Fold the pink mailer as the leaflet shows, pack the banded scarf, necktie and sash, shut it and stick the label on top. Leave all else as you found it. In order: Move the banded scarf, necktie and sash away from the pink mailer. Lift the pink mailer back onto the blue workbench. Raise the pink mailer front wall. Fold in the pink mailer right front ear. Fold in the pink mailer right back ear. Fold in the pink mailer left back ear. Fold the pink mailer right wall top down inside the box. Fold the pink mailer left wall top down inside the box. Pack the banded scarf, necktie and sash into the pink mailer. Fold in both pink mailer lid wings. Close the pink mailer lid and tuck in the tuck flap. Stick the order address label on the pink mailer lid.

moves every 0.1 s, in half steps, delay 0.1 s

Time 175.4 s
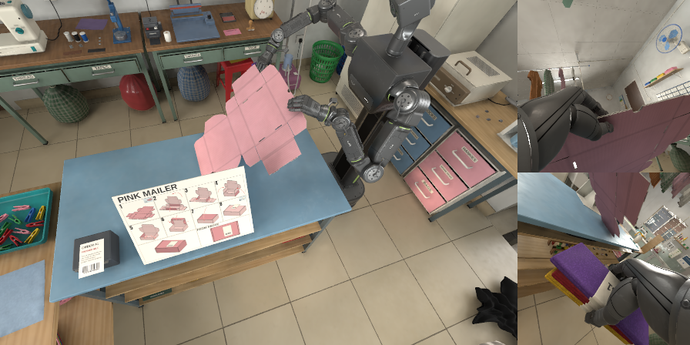C558 R526717561492599489439486422051t514504605i518568606m503568605r490568602l477570592e608649605 L544660437422542547554583516000t512469604i517460605m502460605r489461603l477460591e636715395

hold
hold
L508524500
L513550499
Rt499519499 L519570499
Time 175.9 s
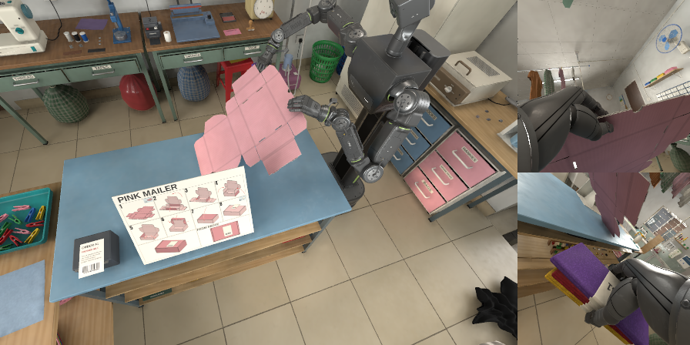C558 R527717561492599489439486422051t514504605i518568606m503568605r490568602l477570592e608650605 L544661437422542547554583516000t512469604i517460605m502460605r489461603l477460591e637716395

L519574499t502464480i497525484
L519576499500500498500
L518576500
R502498500 L518576500
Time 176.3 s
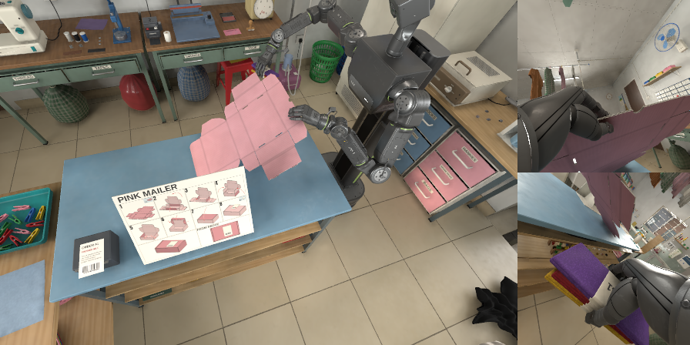C558 R527717561492599489439486422051t513504605i518568606m503568605r490568602l477570592e608650605 L547673437422542547554583516000t512470605i517461604m502460605r489461603l477460591e648720397

L519574499
L519574499
L519576499t503463479m502509495r502507496
L518576500500498498500
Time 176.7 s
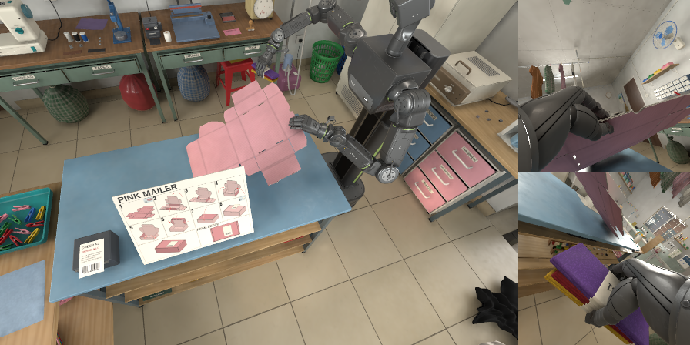C558 R527717561492599489439486422051t513504605i518568606m503568605r490568602l477570592e608650605 L550686437422542547554582516000t511471605i517462604m502461605r489460603l477460591e659721398

L518576500
L518574500501500496500i497522485m501508495r501507496
L518574500501500494500
L518574500504500491500t504463479i497522486m500506496
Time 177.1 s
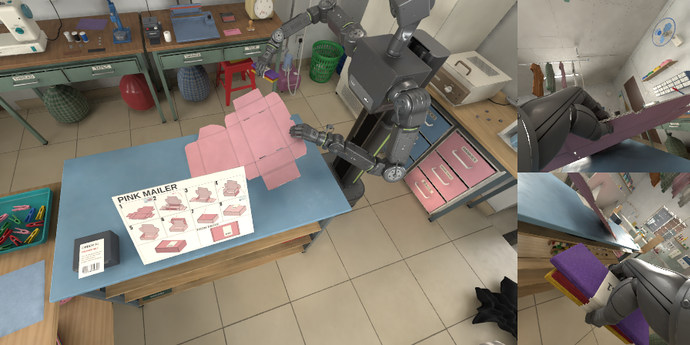C558 R527717561492599489439486422051t513504605i518568606m503568605r490568602l477570592e608650605 L552699437422543546555582516000t511471605i517462604m504460605r490460603l477459591e667722400

L518574502504500491500m498502499
L517574504505500489500
L516568504503500488500m500506497
L512548501
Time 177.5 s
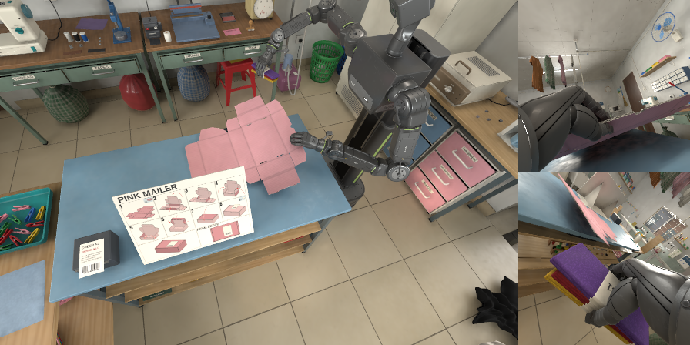C558 R527717561492599489439486422051t513504605i518568606m503568605r490568602l477570592e608650605 L555712438424546547559579518000t511471605i517462604m504459605r489459603l477459591e672721401

L508524500
Lt506463479i497521487m500507496r502509495
hold
L502500499502500499500
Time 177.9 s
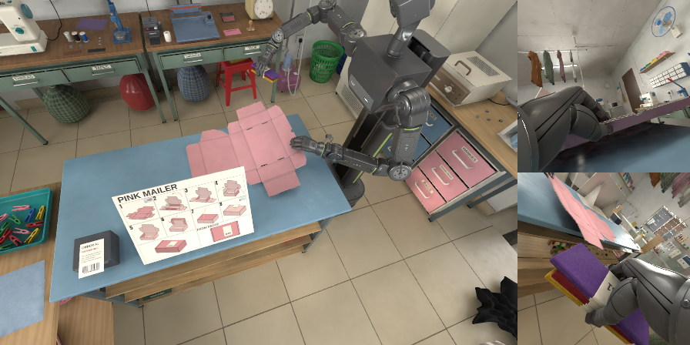C558 R527717561492599489439486422051t513504605i518568606m503568605r490568602l477570592e608650605 L556718438426548547561577518000t511471605i517463604m504460605r488458603l477458591e674721401

hold
Lt507462479i498519488r503510495
hold
hold
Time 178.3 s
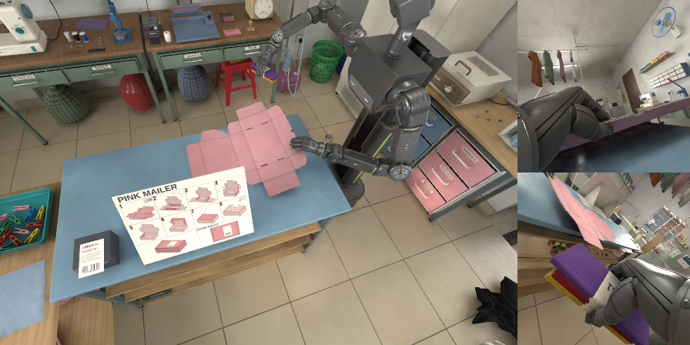C558 R527717561492599489439486422051t513504605i518568606m503568605r490568602l477570592e608650605 L556718438426548547561577518000t510471605i517463604m503460605r487459603l477458591e674721401

Le502502509
hold
Lr505511495l500501500e503506519
Le504508524
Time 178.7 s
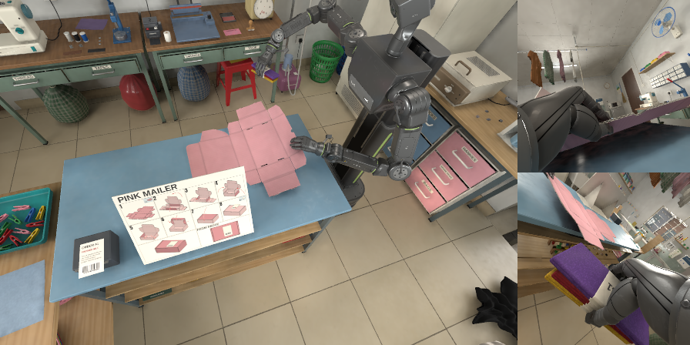C558 R527717561492599489439486422051t513504605i518568606m503568605r490568602l477570592e608650605 L556718438426548547561577518000t510471605i517463604m503460605r487459603l477459591e674721402

Rm501497500 Le504512532
Li498519489m501506497r501509494l499502499e504514540
Le506516557
L502498499502500499500t507462478e507520580
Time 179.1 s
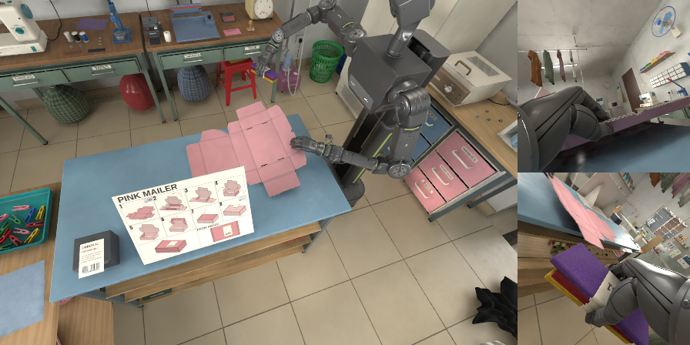C558 R527717561492599489439486422051t513505605i518568606m504569605r490568602l477570592e608650605 L556718438426548547561577518000t511471605i517463604m504460605r491459603l477459591e675722406

Lm499505498r501508495l500502500e504516573
L502500499e502510550
Le500504523
Lt508462478i498518489m500506496l500503499e500502510
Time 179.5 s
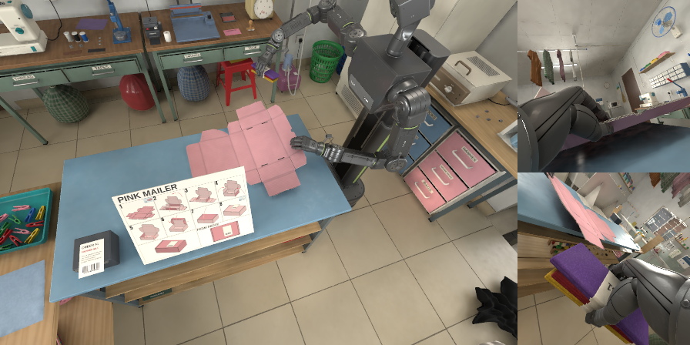C558 R527717561492599489439486422051t513505605i518568606m504569605r490568602l477570592e608650605 L556718438426548548561577518000t511471605i517463604m503460605r490458602l477459592e676725416

Le500502506
Le500502506
Lm502508496e500502506
Le500502508
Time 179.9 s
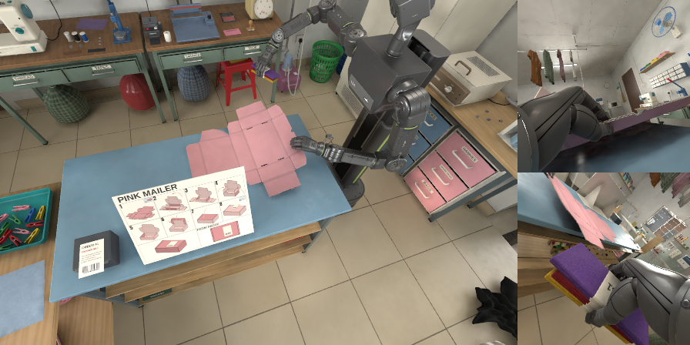C558 R527717561492599489439486422051t513505605i518568606m504569605r490568602l477570592e608650605 L556718438426548547561577518000t512471605i517462604m502459605r490459602l477459592e676725416

L502504499t504477491i499510495m501505498r501504498l500502499
L502514499501500494500t500498500i500501500m499500500r500501500l499500500
L503524497504500493500t500501500i500499500m499499500r500499500l500499500
L503530497505500489500t500501499i500499500m499498499r500499500l499498500
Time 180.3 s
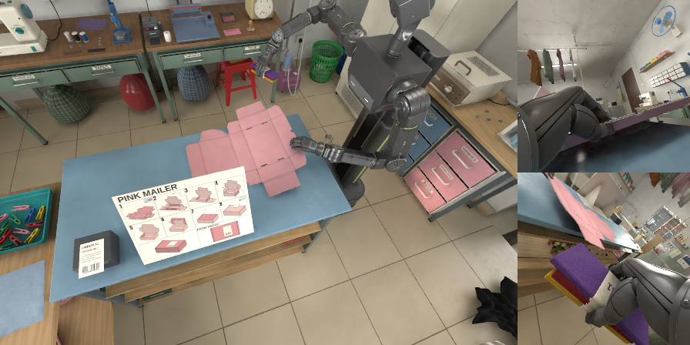C558 R527717561492599489439486422051t513505605i518568606m504569605r490568602l477570592e608650605 L556720438427549548563576518002t511475606i517462604m503459605r490457603l477458592e676725416

L503530497505500489500t501499499i500495501m499497499r500498499l499498500
L503530497505500487500t501499499i500495501m499497500r500498500l500498500
L503526497t502502499i500485501m499489501r500491500l499489500
L503516497502500492500t502507499i501481501m500489500r500487500l499481499
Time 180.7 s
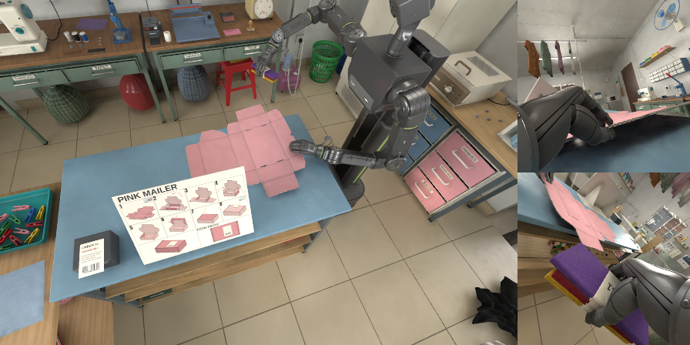C558 R527717561492599489439486422051t513505605i518568606m504569605r490568602l477570592e608650605 L557725438430552549567571520009t511478605i517459605m502454605r490453603l478453592e676725418

L509508498t503513499i501478500m500483501r500482499l500477498
L521502499501500496500t502513499m501489500r500485499l500487500
L534502504t502510499i500491500m500491500r500493500l500495500
L540502504501500496500m501496500
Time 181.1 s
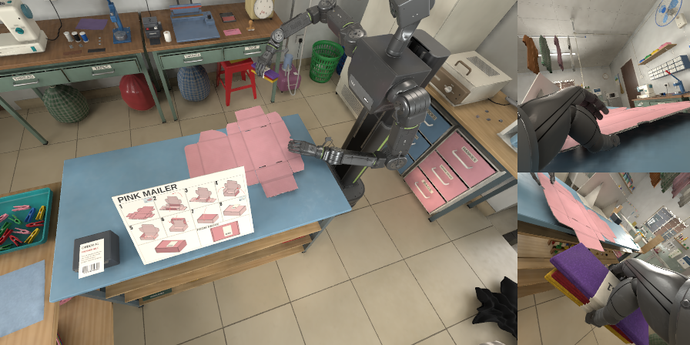C558 R527717561492599489439486422051t513505605i518568606m504569605r490568602l477570592e608650605 L559727438432554549569569520042t514492604i518437605m502438605r489435602l477433591e679725419

L542502504t500499500m501498500
L542502504501500496500t499494501
L533480500504500493500t499492501
Rt501518498m500496499 L516440487506502483500t499494501e495506552
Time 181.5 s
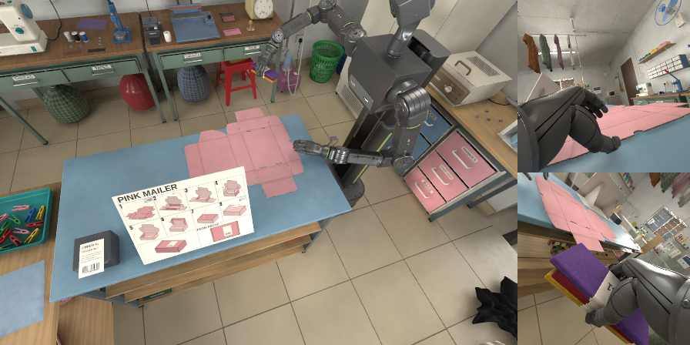C558 R527717561492599489439486422051t513505605i518568606m504569605r490568602l477570592e608650605 L565727439433555549571568521041t513490604i518436605m503436605r490435602l477433591e684723419

L496408474505500472500e455518540
L482400465497500464500e420522497
L475412461486498464500e401518451
L472432464475498469500e394510428
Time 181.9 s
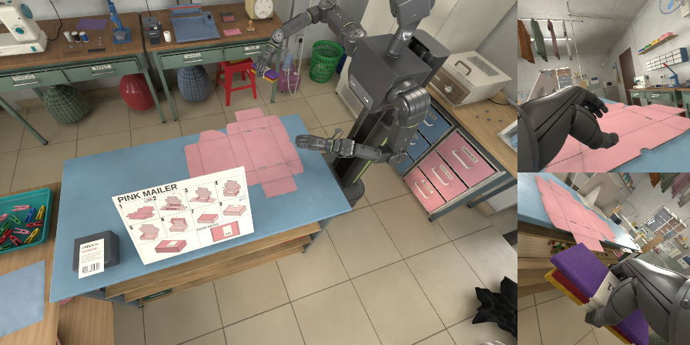C558 R527717561492599489439486422051t513504604i518568606m504568605r490568602l477570592e608650605 L565713435443565550581556520037t513485605i518436605m503436605r490435602l477433591e679725425

L471450468468500473500
L470458472463502474500
L469460474463502474500e391478417
L469462476463502474500e392462405
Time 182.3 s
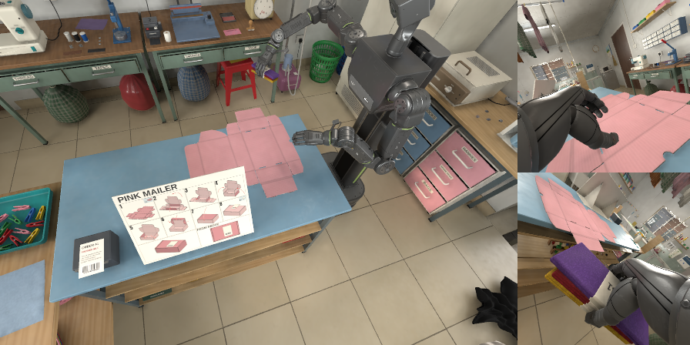C558 R527717561492599489439486422051t513504604i518568606m504568605r490568602l477570592e608650605 L560705430455582536589544511037t513485605i518436605m503436605r490435602l477433591e661726413

L468460478463504476500e396434373
L468460478463506476500e402390333
L469462476463504476500e407340310
L470466472463502474500e414306324
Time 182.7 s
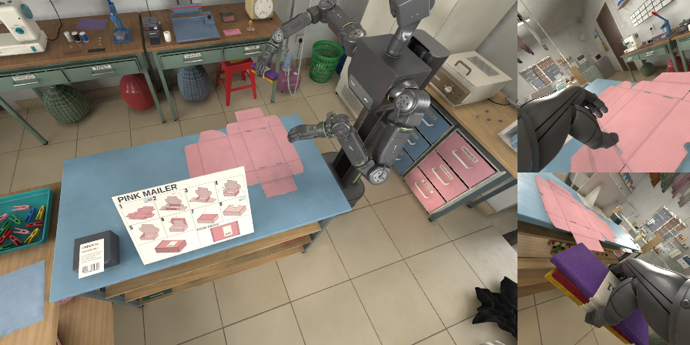C558 R527717561492599489439486422051t513504604i518568606m504568605r490568602l477570592e608650605 L553698425470594514595530498037t513485605i518436605m503436605r490435602l477433591e638709385

L477472469470500478500e435324374
L487482476483500485500e463386433
Le488448472
hold
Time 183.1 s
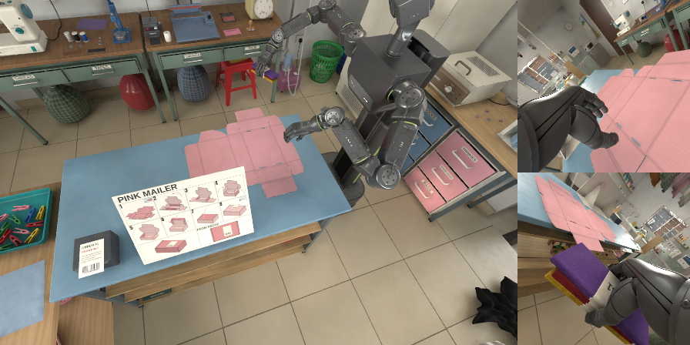C558 R526717561492599489439486422051t513504604i518568606m504568605r490568602l477570592e609650605 L550695421479598501598521495037t513485605i518436605m503436605r490435602l477433591e630688369

hold
hold
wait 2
B500500501
B500501503
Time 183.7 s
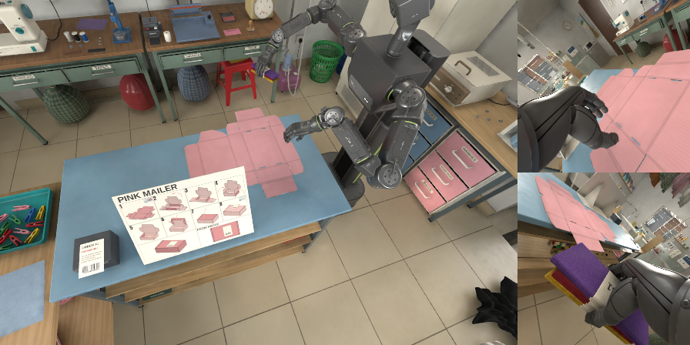C558 R527717561492599489439486422051t513504604i518568606m504568605r490568602l477570592e609650605 L550695421480598501598520495037t513485605i518436605m503436605r490435602l477433591e630686368

B499502507
B499504509
Rt499518499r501497500 B499504512
B499505513
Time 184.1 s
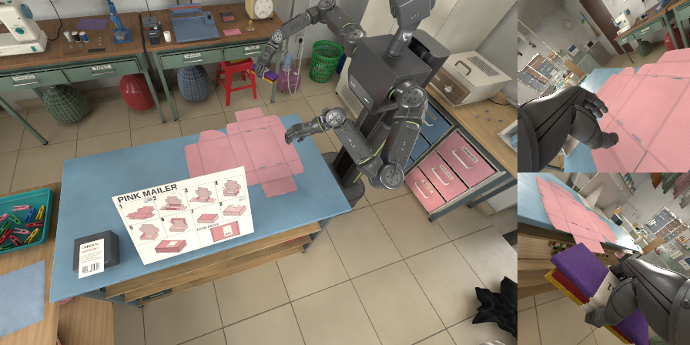C558 R526717558492599489440486421051t513504604i518568606m504568605r490568602l477570592e607650604 L551695419480598501598520497037t513485605i518436605m503436605r490435602l477433591e632686367

B499505515
B499506516
B499506518
B498506518
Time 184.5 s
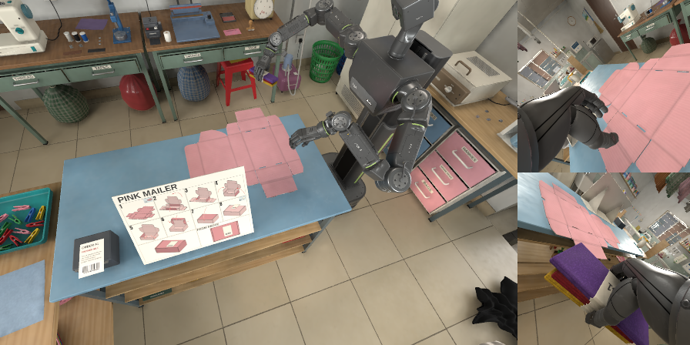C558 R524717550492599489443486419051t513504604i518568606m504568605r490568602l477570592e603650599 L555695412480598500598520501037t513485605i518436605m503436605r490435602l477433591e638686364

B498506517
B499506516
B499505515
B499504513
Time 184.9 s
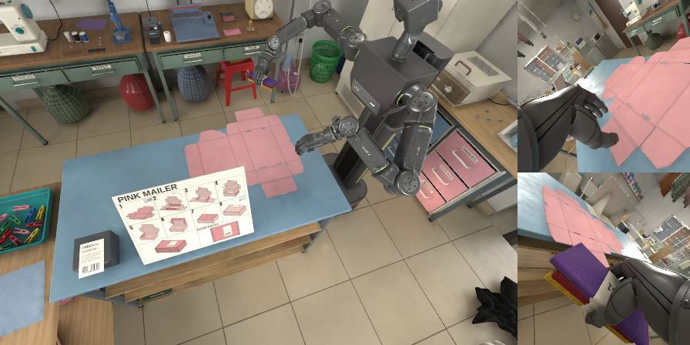C558 R522717541493599488448486416051t513504604i518568606m504568605r490568602l477570592e599650594 L561695405480598499598520506037t513485605i518436605m503436605r490435602l477433591e646686361

B499504511
Rt501519499 B499503509
B499502506
B500501503
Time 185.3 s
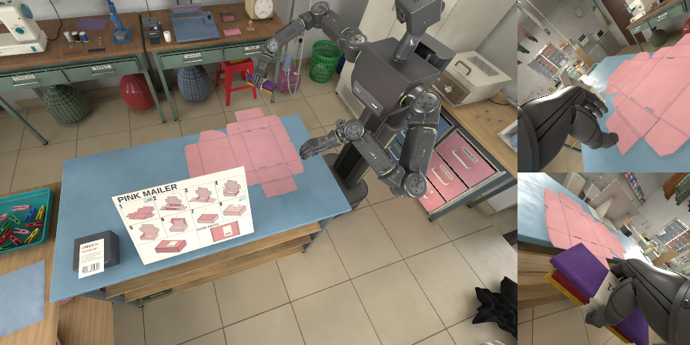C558 R521717535493599488450486414051t513504604i518568606m504568605r490568602l477570592e596650591 L564695400480598499598520509037t513485605i518436605m503436605r490435602l477433591e651686359

B500501502
B500501503
B500502505
B499503508
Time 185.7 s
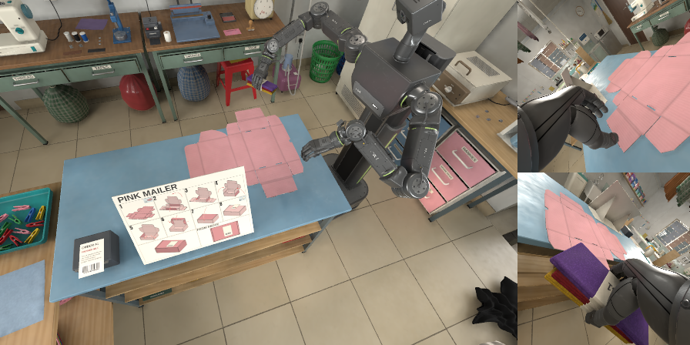C558 R521717533493599488451486414051t513504604i518568606m504568605r490568602l477570592e595650590 L565695399480598498597520510037t513485605i518436605m503436605r490435602l477433591e652686359

B499503511
B499504513
B499505514
B499506516
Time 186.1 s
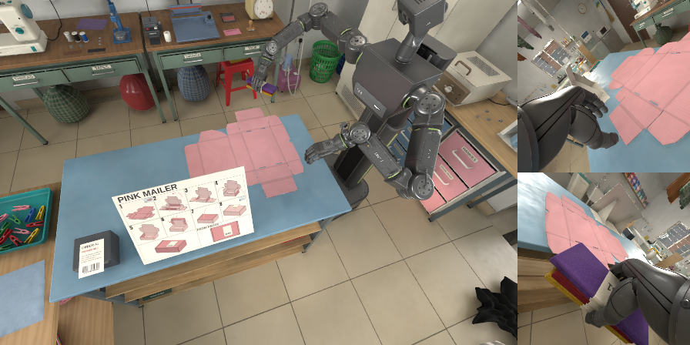C558 R520717527494599488454486412051t513504604i518568606m504568605r490568602l477570592e592650585 L569695394480598498597520513037t513485605i518436605m503436605r490435602l477433591e658686357

B499506517
B498506517
B498506517
B499506517
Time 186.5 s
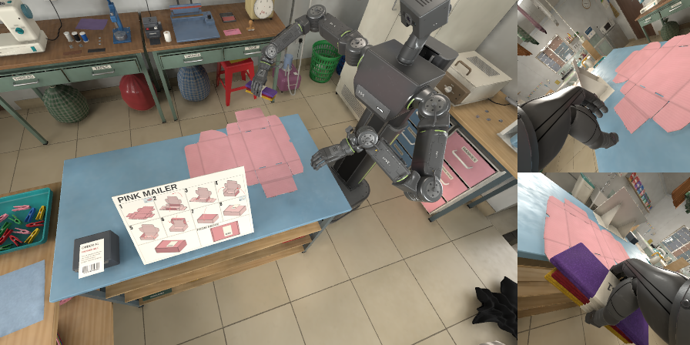C558 R520717519494599488458486410051t513504604i518568606m504568605r490568602l477570592e590650581 L574695388480598497596520517037t513485605i518436605m503436605r490435602l477433591e664686355

B499505516
B499505515
B499504513
B499504510
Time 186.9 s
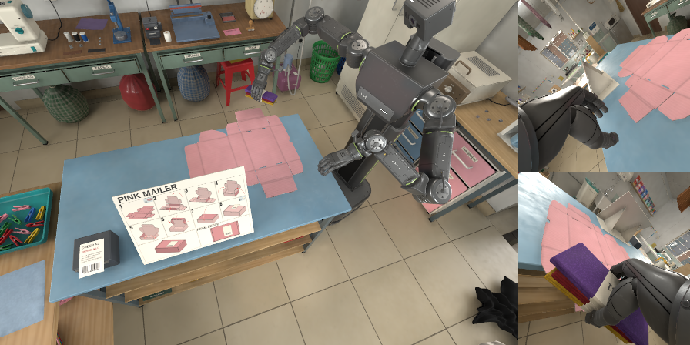C558 R520717511495599487462486408051t513504604i518568606m504568605r490568602l477570592e586650575 L580695382480598496595520522037t513485605i518436605m503436605r490435602l477433591e671686353

B499503508
B499502505
B500501503
hold
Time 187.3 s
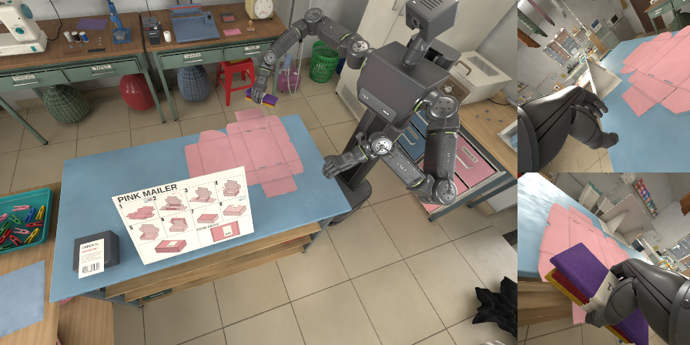C558 R520717506495599487464486408051t513504604i518568606m504568605r490568602l477570592e585650573 L583695379480598495595520524037t513485605i518436605m503436605r490435602l477433591e675686353

B500501503
B499502506
B499503509
B499504511
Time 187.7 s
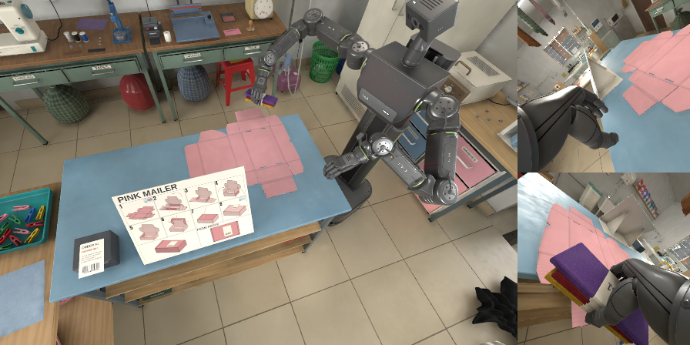C558 R520717504495599487465486407051t513504604i518568606m504568605r490568602l477570592e584650571 L584695378480598495595520525037t513485605i518436605m503436605r490435602l477433591e677686352

Rt502519499r500497499 B499505513
B499505515
B499505516
B499506517
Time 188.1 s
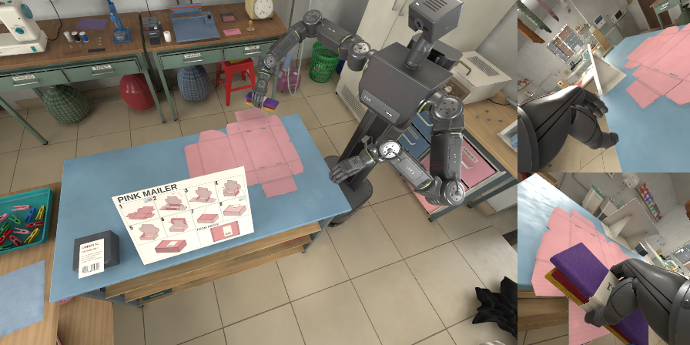C558 R520717496496599487469486406051t514504605i518568606m504568605r490568602l477570592e582650565 L590695373480598494594520529037t513485605i518436605m503436605r490435602l477433591e684686351

B498506518
B498506518
Rt499518499 B499506517
B499506515
